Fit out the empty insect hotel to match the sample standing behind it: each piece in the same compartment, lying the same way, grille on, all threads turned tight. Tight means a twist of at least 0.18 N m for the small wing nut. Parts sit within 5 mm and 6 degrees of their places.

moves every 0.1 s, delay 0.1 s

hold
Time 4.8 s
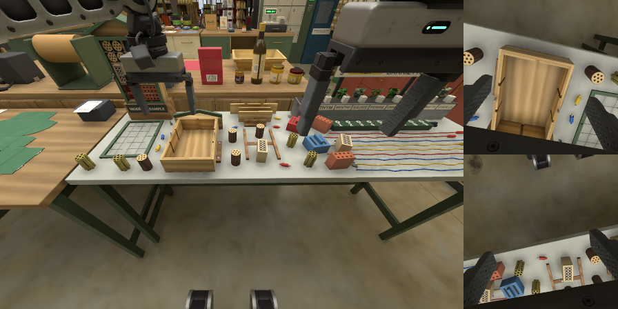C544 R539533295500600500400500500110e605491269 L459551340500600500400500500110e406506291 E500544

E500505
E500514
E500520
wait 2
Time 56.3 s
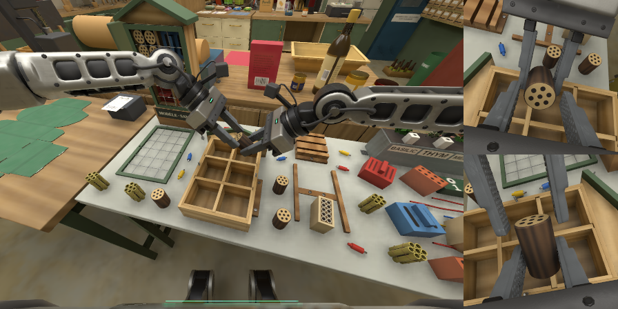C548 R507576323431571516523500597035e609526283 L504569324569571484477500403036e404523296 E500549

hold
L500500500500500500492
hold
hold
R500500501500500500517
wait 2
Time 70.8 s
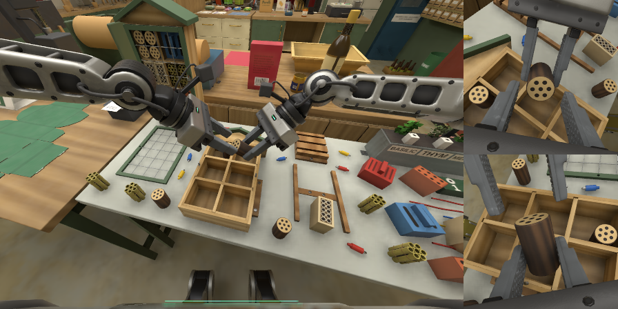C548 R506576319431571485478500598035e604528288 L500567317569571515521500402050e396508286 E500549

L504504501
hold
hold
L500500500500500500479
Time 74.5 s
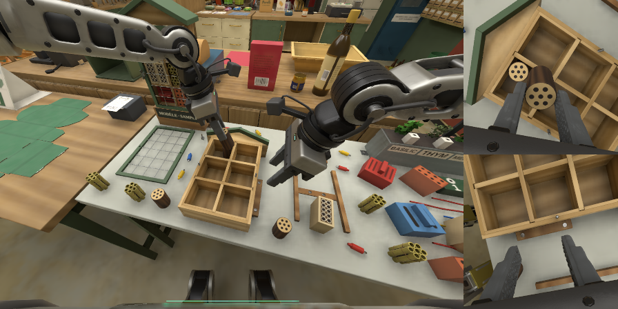C548 R523577300470595509529500596049e610511279 L492572334529596503510500401035e414503296 E500549

R510511474493520484500 L486505521499504519500
R510511472492520485500 L489508517499503516500
R509511470491519486500 L492511513500502511500
R508511472490518487500e475492515 L495513508500501506500
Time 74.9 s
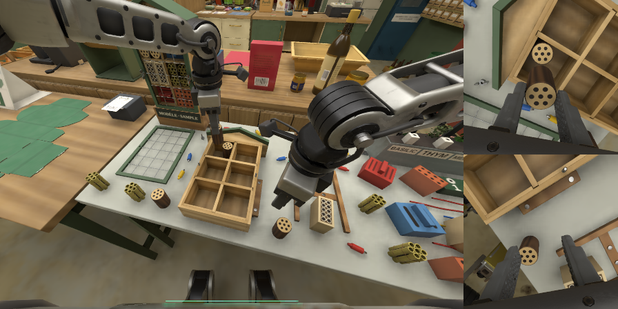C548 R527581289495600504555500584049e600505287 L487575342503600500505500400035e427502300 E500549

R507512475490516488500 L498512503
R505511482493511492500
R502510489
R501506495499501500500 L500500500
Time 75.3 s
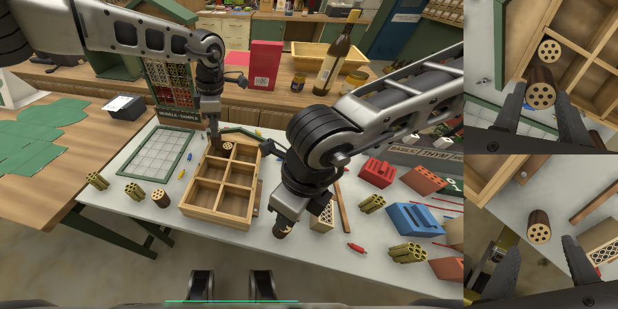C548 R530586279509599492570499571049e591503292 L486579343500600500505500400035e431504302 E500549

hold
hold
hold
R499500501 L499500500 B499500499
R498500504500499500500 L497500502 B498500495
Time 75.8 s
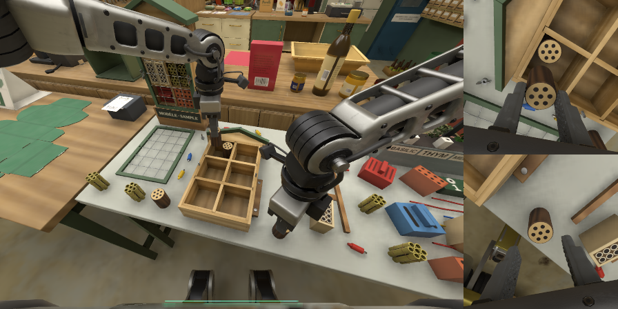C548 R530587279509599491571500571049e591504293 L486579343500600500505500400035e430504302 E500549

R498500506 L495500504500499500500 B496500490
R498500508500499500500 L495500506 B494500485
R497500509500498500500 L494499507501498500500 B492500483
R496500509500498500500 L492499506501498500500 B492500482
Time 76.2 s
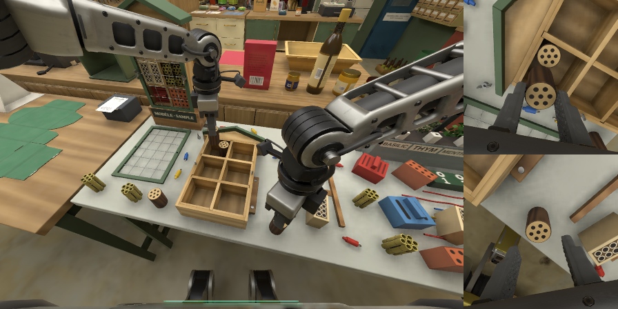C548 R529587282509599492569500572049e590505294 L484579345500600500506500400035e429505302 E500549

R495500509500498500500 L490500505500498500500 B493500484
R495500507500497500500 L489500504500498500500 B495500488
R495500505500497500500 L489500502500497500500 B497500493
R494500503 L490500500
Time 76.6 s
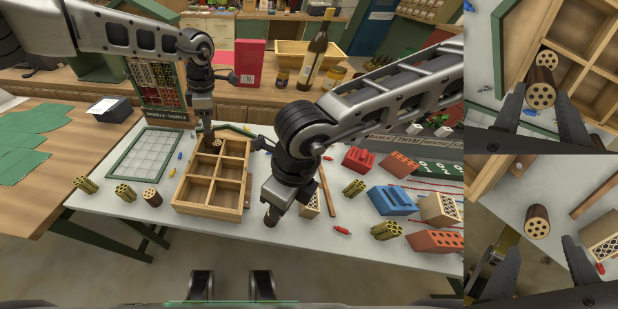C548 R527587285509599492567500575049e588505295 L479579347500600500509500400035e427505301 E500549

R495500503500498500500 L492500499500498500500
R497500502 L494500499
R498500501 L496499499
hold
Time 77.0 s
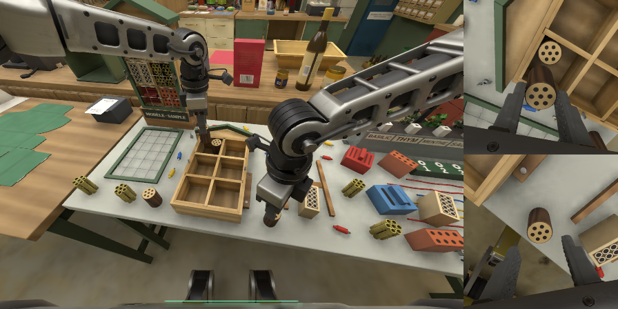C548 R525587286509599492565500576049e587505296 L476579347500600500512500401035e424505300 E500549

L499500500
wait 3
L501501500
L501502500499500501500
L501504500
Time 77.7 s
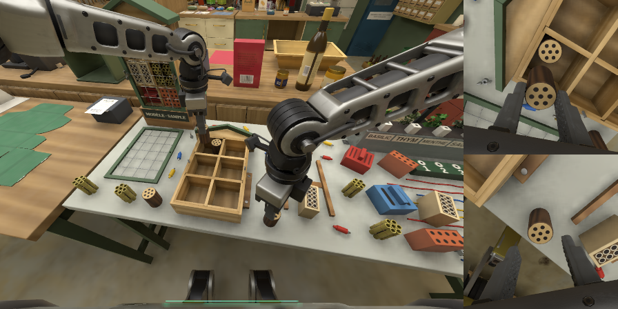C548 R525587286509599492565500576049e586505296 L476579347500600500512500401035e424505300 E500549

L501505500
L500505500
L500505500
L500506500
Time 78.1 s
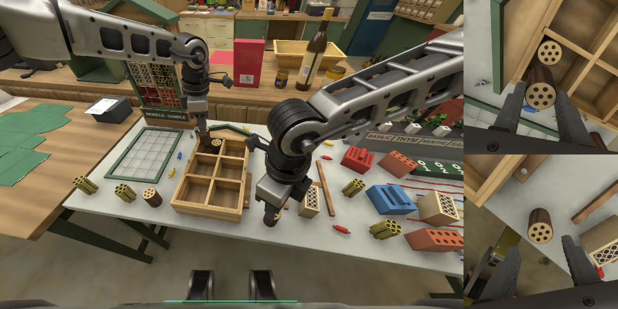C548 R525587286509599492565500576049e586505296 L476581347499600499512499401035e425506301 E500549

hold
L499502500
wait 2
R500501500 L500501500
R500505500 L500507501
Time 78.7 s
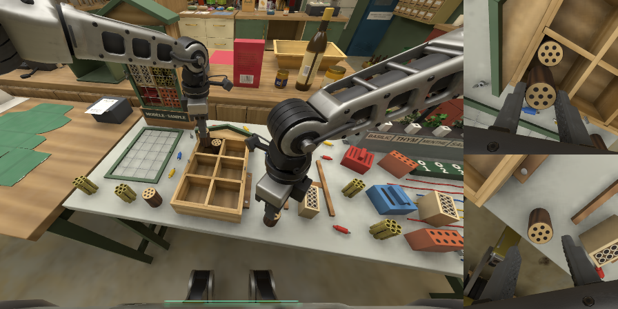C548 R525587286509599492565500576049e586505296 L476583347499600499512500401035e425507301 E500549

R500511499 L501514502
R501518499 L501519503
R501522500 L501520503
R500519500 L500516502
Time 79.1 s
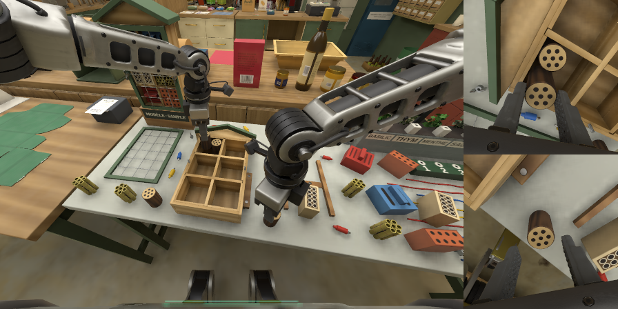C548 R525592286509599492565500576049e586508297 L476588348499600499512499401035e426510302 E500549

R500513500 L500511501
R500506500 L500505500
R500502500
L500500500
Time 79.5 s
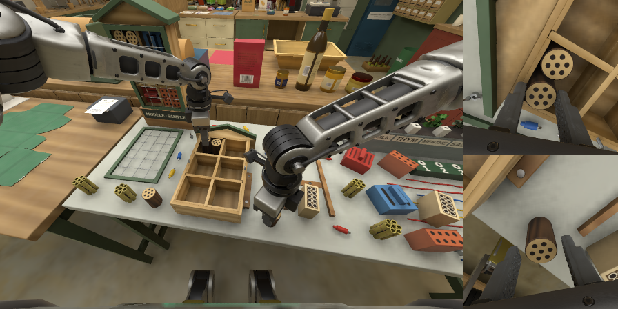C548 R525598286509599492565500576049e584512299 L476593348499600499512500401035e427513303 E500549

R500500500500500500480 L500500500500500500510
hold
hold
hold
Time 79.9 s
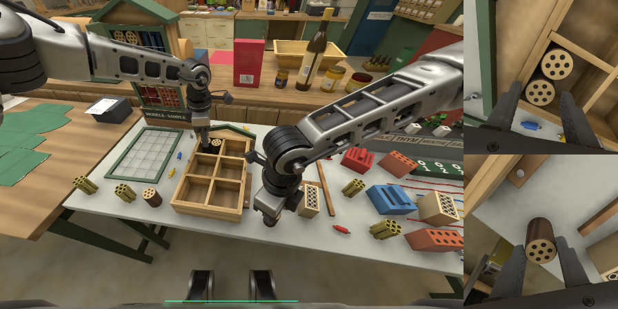C548 R525598286509599492565500576035e584512299 L476593348499600499512500401045e427513303 E500549

hold
R500500500500500500492
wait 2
R500495500 L500494500
R499488500 L498487499
R498478501 L490481492
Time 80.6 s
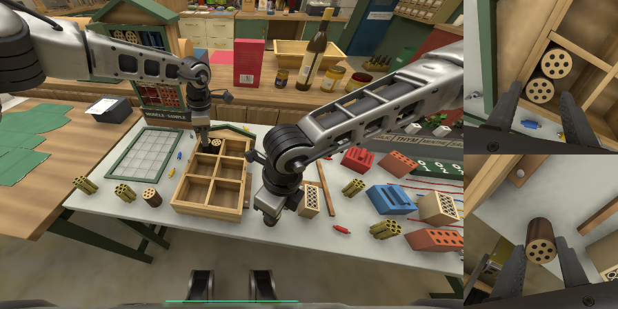C548 R525596286509599492565500576035e585511299 L476592348499600499512499401045e426512303 E500549

R497469503 L479480483500501500505
R491465510 L466486472500503500500
R482467519e488482499 L457495465500503500500e454486474
R471476530e476488506 L453499462500503499500
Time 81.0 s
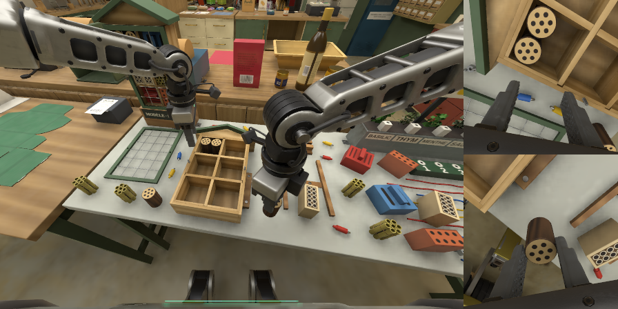C548 R522583289509599492565500576035e585505296 L465585339499600500509500400050e415506298 E500549

R464485539500499500500 L453500461499503499500e448504466
R461491542 L453501461499504500500e448512462
R460494543 L453501461499504501500e449520457
R460496544 L453500461500503501500
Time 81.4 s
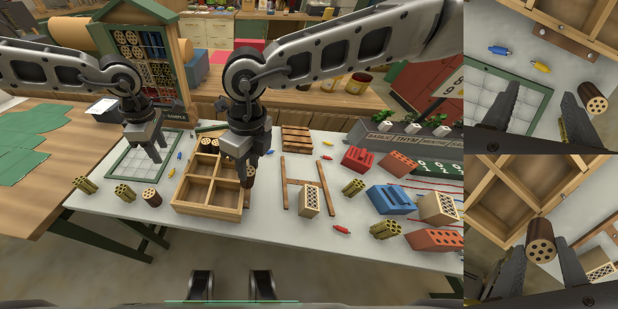C548 R507577305509599491564501577035e573503300 L445585322500600500504500400050e393506283 E500549

R460496544501499500500 L453501461500503500500e459528447
R460495544 L458502465499503500500e467527448
R460496543 L464503471
R465497540 L477506482499501501500
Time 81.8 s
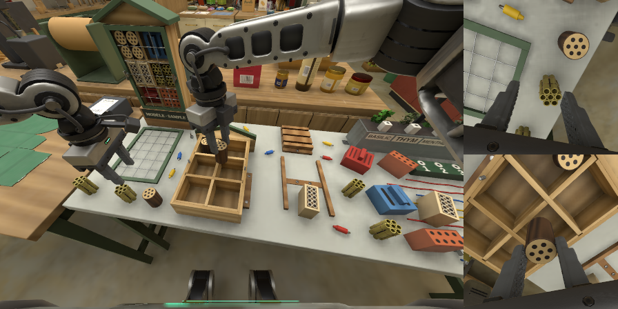C548 R489575324510599491564501577035e553507304 L427585307501600500500500400050e375517260 E500549

R470498535 L488507490
R478504526 L495506496
R485510517 L498502499
R492512510
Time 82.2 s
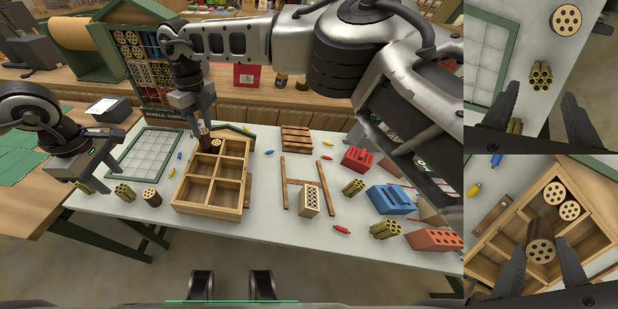C548 R477575337510599491563501577035e534514303 L422587303500600500499500400050e372522252 E500549

R498512504501499500500
R500507501 L500500500
hold
hold
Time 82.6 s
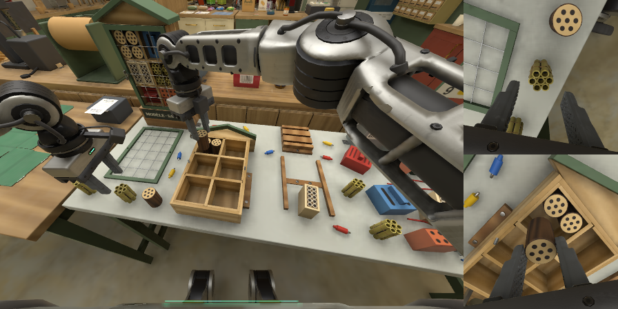C548 R476579339510599492563500578035e530517302 L422587303500600500499500400050e372522252 E500549

hold
R501501501
R501503501
R500505500
R500505500
R500505500
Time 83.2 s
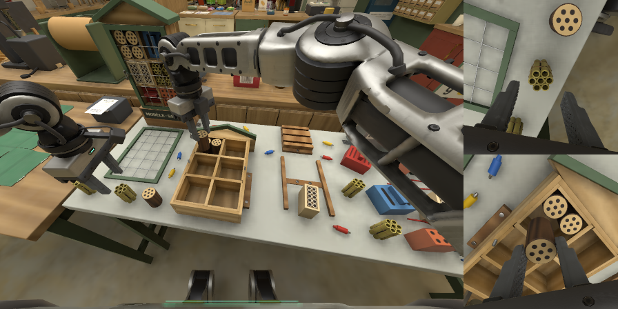C548 R476580339510599492563500578035e530518302 L422587303500600500499500400050e372522252 E500549

R500505500
R500506500
R500505500
hold
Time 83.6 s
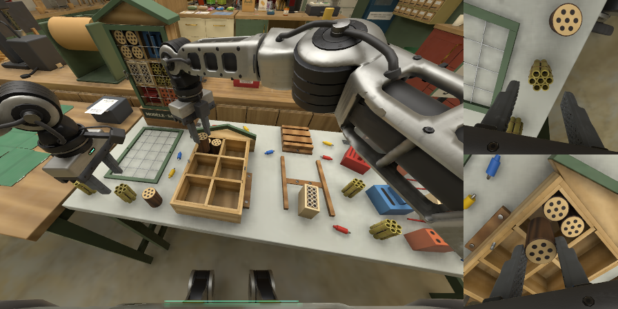C548 R476582339510599492563500578035e530519302 L422587303500600500499500400050e372522252 E500549

hold
R500501500 L500501500
R499507500 L500505500
R498514500 L500511500
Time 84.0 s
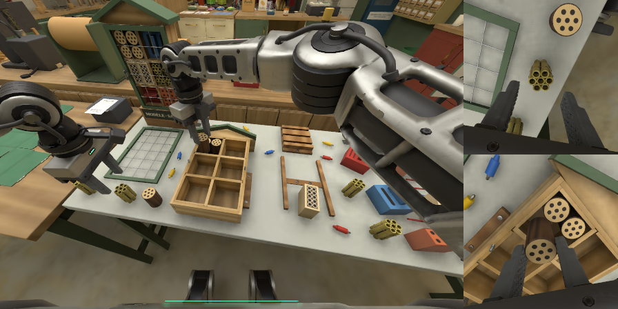C548 R476583339510599492563500578035e530520302 L422588303500600500499500400050e372522252 E500549

R497518500 L500518500
R497519500 L500523499
R498516500 L500519500
R499510501 L500512500
